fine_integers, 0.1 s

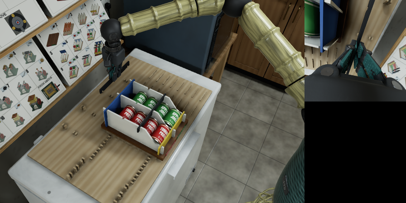R 858 -422 991, 1 -1 -100, 92 -39 2, 5. Camera 600 485 1884, 6 -66 -75, -99 -14 4
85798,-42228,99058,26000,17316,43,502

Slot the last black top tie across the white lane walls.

82801,-38840,101999,26085,17364,-42,1
